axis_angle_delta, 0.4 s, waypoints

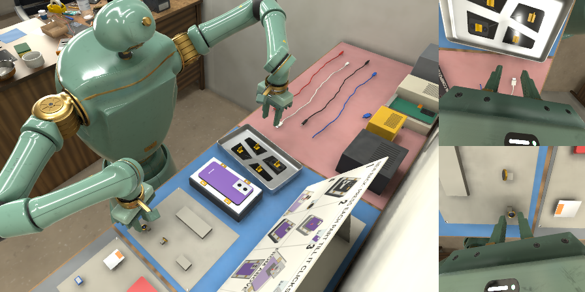R 454 -244 30, 1 0 -100, 26 -97 0, 25. L 512 270 108, 0 -1 -100, -99 15 0, 40. Base. Camera 901 -401 790, -46 50 -73, 74 67 -1

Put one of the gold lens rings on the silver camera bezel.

right position: 0.1 0.1 -1.7
left position: -0.1 0.0 -0.1; rotation: 0.03 0.22 0.98 0.7
base: 0.0 0.0 0.0
